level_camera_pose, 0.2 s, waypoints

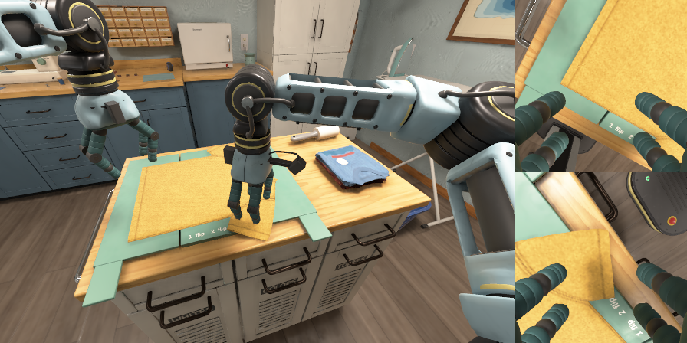R -9 306 299, 0 100 0, -32 0 -95, 53, tips 19 -34 131, 19 35 132, -19 35 132, -19 -35 132. L -255 227 340, 0 100 0, 65 0 76, 53, tips 19 34 131, 19 -35 131, -19 -35 131, -19 35 131. Base. Camera 1252, 0 60 80, 100 0 0
R498577325500600500468500405053t500500500i500500500m500500500r500500500 L436557335500600500565500576053t500500500i500500500m500500500r500500500 B500500500

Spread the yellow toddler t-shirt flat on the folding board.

R498578325500600499468499405046t500501499i500499499m500499499r500501499 L436562333500600500546500589037t500496499i500507499m500507499r500493499
